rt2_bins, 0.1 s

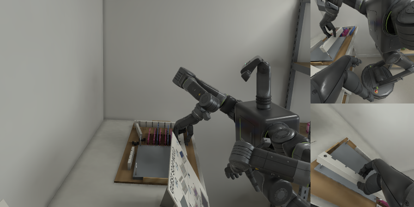R 383 -54 128, 0 -10 -100, 98 -22 2, 14, tips 15 32 124, 24 61 126, 6 62 125, -10 43 56, -22 42 51. L 210 260 96, -49 -8 -87, -15 99 0, 96, tips 15 12 123, 21 -106 124, 4 -106 125, -13 -107 122, -28 -104 102. Base. Camera 740 1249 659, -17 -95 -25, -99 16 4

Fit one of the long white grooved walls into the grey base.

0 128 128 128 128 128 128 254 128 128 128 128 128 128 128 128 128 128 128 128 128 128 128 128 128 128 128 128 128 0 128 128 128 128 128 128 128 128 128 128 128 128 128 128 128 128 128 128
